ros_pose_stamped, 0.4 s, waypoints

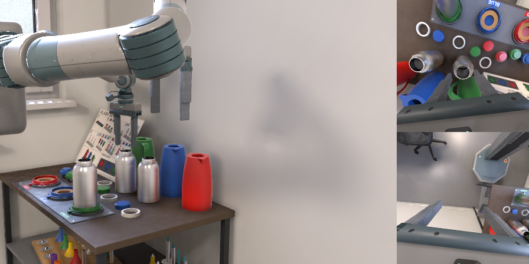R 397 -390 445, 0 0 -100, 0 100 0, 128. L 633 321 206, 0 0 -100, -44 90 0, 68. Base. Camera -243 -1421 626, 57 80 -19, 82 -58 2
right_pose: {position: {x: 0.3975, y: -0.3899, z: 0.4454}, orientation: {x: 0.001, y: -1.000, z: 0.002, w: 0.001}}
right_gripper: {position: 0.1280}
left_pose: {position: {x: 0.6332, y: 0.3210, z: 0.2059}, orientation: {x: -0.223, y: 0.975, z: 0.001, w: 0.000}}
left_gripper: {position: 0.0678}
base: {forward: 0.0000, left: 0.0000, turn_left: 0.000}

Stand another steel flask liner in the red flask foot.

right_pose: {position: {x: 0.3975, y: -0.3901, z: 0.4454}, orientation: {x: 0.001, y: -1.000, z: 0.001, w: 0.001}}
left_pose: {position: {x: 0.6327, y: 0.3204, z: 0.1723}, orientation: {x: -0.223, y: 0.975, z: 0.002, w: 0.000}}
base: {forward: 0.0000, left: -0.0001, turn_left: -0.001}
